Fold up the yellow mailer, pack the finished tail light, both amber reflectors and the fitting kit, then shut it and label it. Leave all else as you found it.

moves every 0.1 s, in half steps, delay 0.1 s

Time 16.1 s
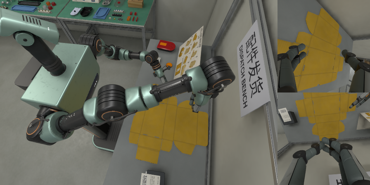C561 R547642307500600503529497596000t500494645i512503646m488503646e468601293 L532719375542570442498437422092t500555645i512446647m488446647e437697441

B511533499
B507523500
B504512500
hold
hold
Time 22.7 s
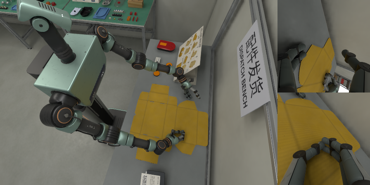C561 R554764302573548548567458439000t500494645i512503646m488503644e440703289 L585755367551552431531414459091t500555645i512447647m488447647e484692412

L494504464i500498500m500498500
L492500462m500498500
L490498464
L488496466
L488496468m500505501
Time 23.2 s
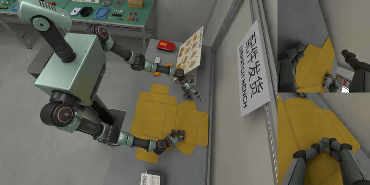C561 R554764302573549547567458439000t500494645i512503646m488502644e440703289 L586754364552553433529415455095t500555645i512446647m488441645e482693410

L488494470490500506500m500508502
L486494474m500511502
L488490474m500514503
L490488474m500517503
L490488474m500519503
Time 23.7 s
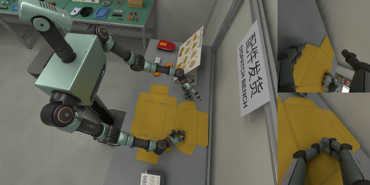C561 R554764302573549547567458439000t500494645i512503646m488503644e440703288 L585751363552553433528415455097t500555645i512446647m488435645e480695410

L488486472m500521503
L488484468m500523503
L488482464m500524502
R494522502 L488482458m500524502
R494520502 L488484456m500524502
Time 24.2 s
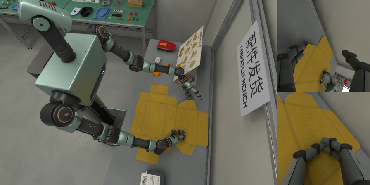C561 R554764302573549547567458439000t500494645i512503646m488504644e440703288 L584747362552554433529416454095t500555645i512446647m488440645e478696410

R478502506502496504500 L494486468m500523502
R458476512502494502500 L502490494
R432464516504492500500 L508488522m500499501
R406468522504488496500 L504482542m500486500
R384486524506484494500 L498490544496500498500m500483500
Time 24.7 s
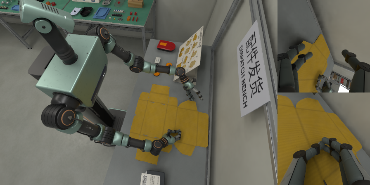C561 R545760303571549550570459441000t500494645i512503646m488504646e430708290 L585744360550552431531415458084t500555645i512446647m488462647e478697411

R380496523506484494500 L498510538496500496500
R386500520506486494500 L500526526494500496500m500493499
R386502518504486496500 L500534518494500496500
R388502518504486496500 L496530512
R386502520504486494500 L490526508496498496500
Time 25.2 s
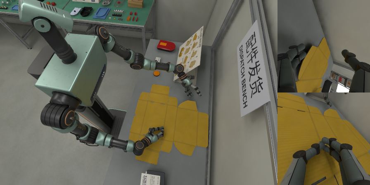C561 R515760309566544561575458449000t500494645i512503646m488504646e404712291 L585748369552548429529412462092t500555645i512446647m488446647e479696415

R388506522506486494500 L488522506496498496500
R398512520504488494500 L486520506494500496500
R418524516504490496500 L488514504492500494500
R448536512 L486512502492500494500
R474536506 L488508502494500494500
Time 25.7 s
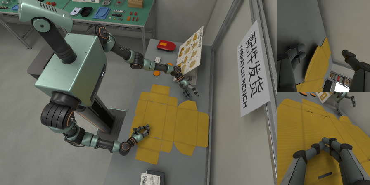C561 R490763314561539569578457455000t500494645i512503646m488504646e383710291 L583753370554542427525409467092t500555645i512446647m488446647e479696416

hold
L498500502
R498518500
hold
L498500488498502500500
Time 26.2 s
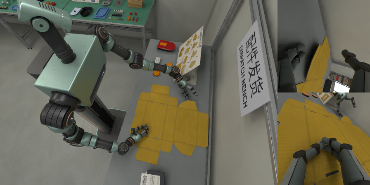C561 R488764314562537569577455455000t500494645i512503646m488508647e382709291 L582754370555539426524408469092t500555645i512446647m488446647e478696416

L490498468496506498500
L482498448496510498500
L476500438496514496500
L472500434494516496500
L470498434494516496500
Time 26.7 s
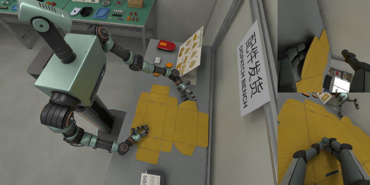C561 R488764314562537569577455455000t500494645i512503646m488508647e382710291 L577754360550536421519407470092t500555645i512446647m488446647e478696413

L470490444494518490500
L466476462494522476500
L464462480496524462500
L458454488496526454500
L454450492494528452500m500505501
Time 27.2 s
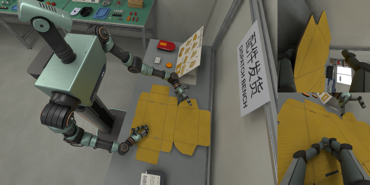C561 R488764314562537569577455455000t500494645i512503646m488508647e382710291 L569748349540524412494404472094t500555645i512446647m488442646e476698409

L450450500492528452500m500507501
L444448506492528450500m500509501
L438446514492526450500i500501500m500510501
L430450518494528450500m500511502
L422466520496528450500m500511502
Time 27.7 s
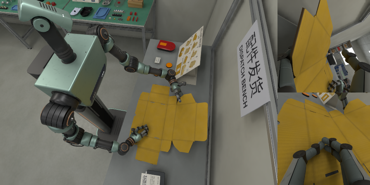C561 R488764314562537569577455455000t500494645i512503646m488508647e382710291 L555735351524505403448416483095t500555645i512445647m488442646e468703415

L418484522498526452500m500511501
L412496524500524454500m500510501
L412502526504522456500
L410508526506522456500
L412516526506524454500
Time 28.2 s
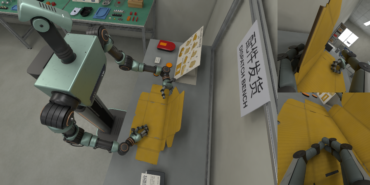C561 R488764314562537569577455455000t500494645i512503646m488508647e382710291 L533732357504500400416446497091t500555645i512446647m488448647e457707422

L420526526506524454500m500504500
L432544526508524452500
L446560522510524452500m500502500
L462566518510524456500m500501500
L474560514508522462500
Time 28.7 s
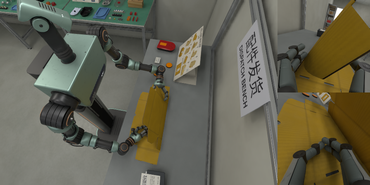C561 R488765314562537569577455455000t500494645i512503646m488509647e382710291 L514742363485510402402486514091t500555645i512446647m488449647e450708428

L484552510508518466500m500500499
L490550510510518464500m500500499
L492550512512520462500
L496548514514524462500m500501500
L496538512514520470500m500502501
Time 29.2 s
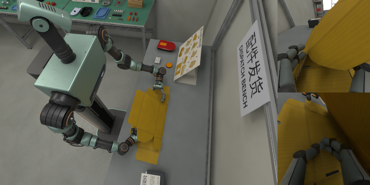C561 R488765314562537569577455455000t500494645i512503646m488509647e382710291 L510755366474524407406517531093t500555645i512446647m488444646e454707426

L496524506
L506502496506494506500m500510502
L522478484504476524500m500513502
L542468478506462534500m500514502
L558472478508456536500m500511501
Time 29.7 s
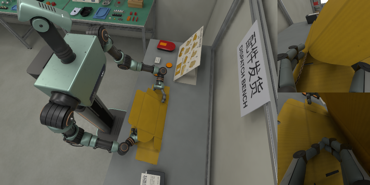C561 R488765314562537569577455455000t500494645i512503646m488509647e382710291 L513756366477530407406518529093t500555645i512446647m488445646e454707425

L566486486510456530500m500507501
L568504496510458518500
L564522508512464508500m500502500
L556536520510472504500m500499500
L540534520508482502500m500498500
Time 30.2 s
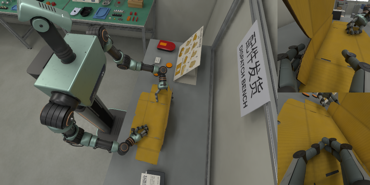C561 R488765314562537569577455455000t500494645i512503646m488509647e382710291 L529756365503536407400500496089t500555645i512446647m488452647e453708426

L520520512504490500500m500495500
Lm500495499
L500500500
Lm500497499
L500500502502500500500
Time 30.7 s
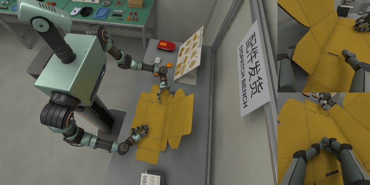C561 R488765314562537569577455455000t500494645i512503646m488509647e382710291 L533760367509539408400500490092t500555645i512446647m488447647e455707426

L500502508504504500500m500499500
L484496520508506500500
L456484532508506500500
L430474524508510502500
L418470500510516502500
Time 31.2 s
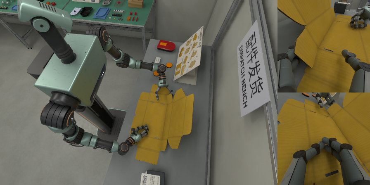C561 R488764314562537569577455455000t500494645i512503646m488508647e382710291 L527758372505543410400500494093t500555645i512445647m488446646e451707430

L428474464510514500500
L448486434506506500500i500503500
L470496416504492500500i500504500
L488502410506478500500
L506512410504466500500i500504500
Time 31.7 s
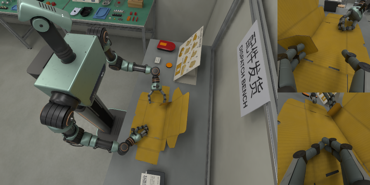C561 R488765314562537569577455455000t500494645i512503646m488509647e382710291 L513754359503549413400500497093t500555645i512445646m488446646e437710427

L526520414500458500500
L530520436498464500500
L518510468i500499500
L498498510500506500500
L478486550502528500500i500498500
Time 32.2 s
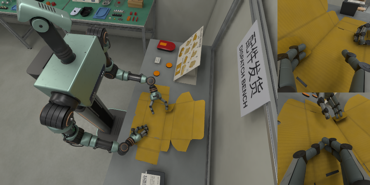C561 R488765314562537569577455455000t500494645i512503646m488509648e382710291 L517758344524550417404500472091t500555645i512448646m488446646e428712410

L474480580502540500500
L484484594498540502500
L502492596496530502500
L514498596496522500500
R506504498498498506500 L500492584500516482500
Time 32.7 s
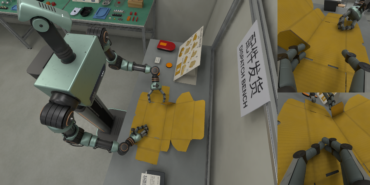C561 R488765314562537569577455455000t500494645i512503646m488509647e382710291 L513754365500549413400500500092t500555645i512446646m488446646e436710429

R520480494498494504500 L470478566508514454500
R540470506500484500500 L438470544514514430500
R558474528500476496500 L424466526516514420500
R564490548500470496500 L420470510516514420500
R566496558500470496500 L420474494516514420500
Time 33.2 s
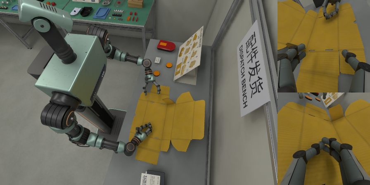C561 R497761318553537576582454465000t500494645i512503646m488504646e390711290 L502749378515555418413546515092t500555645i512446646m488446646e423702449

R562498560500472496500 L422478480514514422500
R562498562500472496500 L418482468514514420500
R554506554498474496500 L418488462514512426500
R542518540498478498500 L420496460512510436500
R528530526500484498500 L430506464510508450500
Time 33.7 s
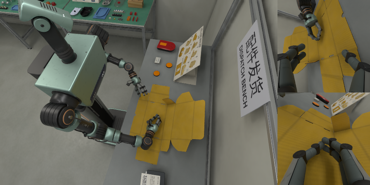C561 R512761333534536587586451486000t500494645i512503646m488504646e417711296 L483744372541547422462587532092t500555645i512446646m488446646e392692448

R520532518500488498500 L444518472506506472500
R512528512 L460524480
R504526506t500506497i500495498m500494498 L480518488
R502526504496500502500t500514492i500486494m500486495
Rt500519489i500482492m500482493 L506504502
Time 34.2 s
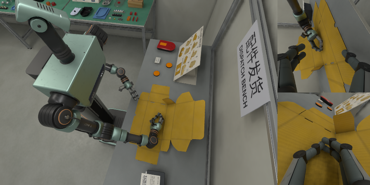C561 R515764336529534589586449492000t500495644i512503646m488503645e430708296 L471747366546542422479591536092t500555645i512446646m488446646e377688432

Ri500483492
Rm500483493
Rt500516490 L506500500500500500500
hold
L508514500
L514532502
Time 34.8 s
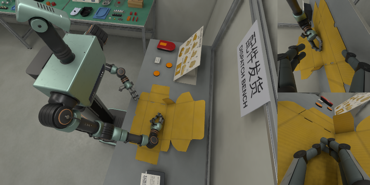C561 R516764336528534590585448493000t500497643i512500646m488501645e430708295 L472748366546542422479591536092t500555645i512446646m488446646e377689432

L514538502
L512532502
L514520498
L522510496
L530506494t500503500
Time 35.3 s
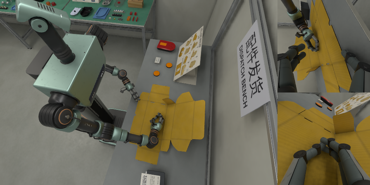C561 R516764336529534590585448493000t500497643i512500646m488501645e430708296 L473754367546542422479591536090t500553645i512446646m488446646e380692430

L534504494502500500500
L538498492t500505500
L538492492t500506500
L532490492
L526488492t500503501
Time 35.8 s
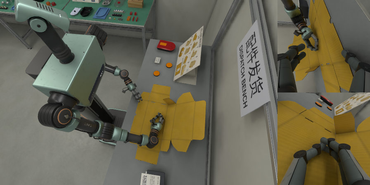C561 R516764336529535589585448493000t500497643i512500646m488503646e431707295 L477754366545544423476590537092t500555645i512446646m488446646e383694430

L522486494
L520484494t500499501
L520484496t500495501
L518482496t500492501
L518478496t500489502
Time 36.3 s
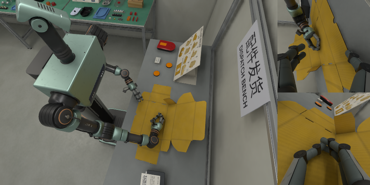C561 R517764336529535589585448492000t500498643i512500646m488503646e431708296 L479751365545544422476590537101t500564644i512446646m488446646e383694430

L522476496t500488502
L526474494498500494500t500486502
Rt500515491 L528474494t500485502
Rm500481491 L530470492t500483502
L532472490t500482502
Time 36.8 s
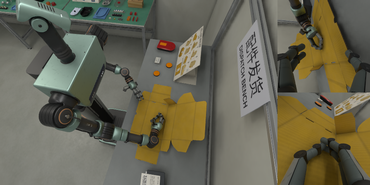C561 R517764336529535589585448492000t500498643i512500646m488503646e431708296 L480747365545545423475589537100t500563644i512446646m488446646e383694431

L536472488t500480502
L538476486t500480502
L542478486t500480501
L542482484t500484501
L546484482502502496500
